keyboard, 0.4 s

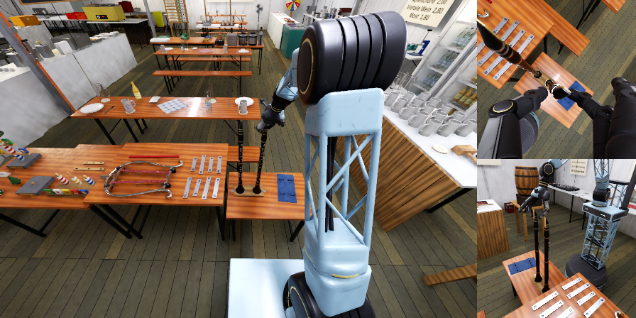R 155 563 795, -14 92 37, 83 -10 55, 34, tips 0 -28 174, 30 107 170, 0 29 177, -30 107 171. Base. Camera 1207, 0 71 70, 100 0 0

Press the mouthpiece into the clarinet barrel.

> d11 r36 s22 k1 e1 z36 thumb 0 -12 0 index 0 9 -7 middle 0 12 0 ring 0 9 -7
